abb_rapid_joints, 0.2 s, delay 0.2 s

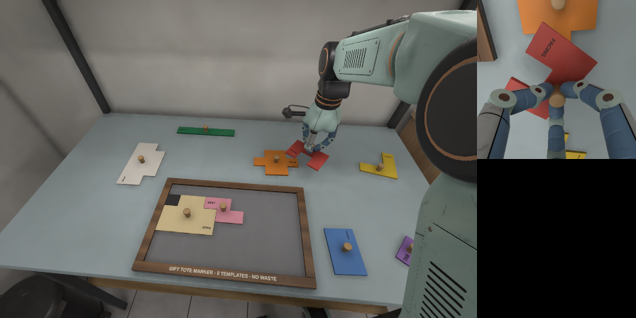R joints 11 13 89 2 64 35, 497 -94 86, 2 -1 -100, 69 -72 2, 9, tips 0 -12 146, 12 7 146, -10 6 146. Torso joints 83. Base. Camera 81 196 528, 67 -12 -73, -17 -99 0
MoveAbsJ [11.2,12.9,88.5,2.1,64.4,34.5], vmax, fine, tool0;
g_MoveTo 8.8;
Set_thumb [0.0,-12.3,145.9];
Set_index [11.8,6.8,145.8];
Set_middle [-9.9,5.6,146.2];
Set_torso [82.5];
Set_base [0.0,0.0,0.0];

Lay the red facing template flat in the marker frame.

MoveAbsJ [5.5,1.2,106.4,0.7,59.3,69.6], vmax, fine, tool0;
g_MoveTo 0.0;
Set_thumb [0.0,-3.3,141.6];
Set_index [1.0,0.9,139.9];
Set_middle [1.7,-0.9,139.4];
Set_base [0.1,0.1,0.0];
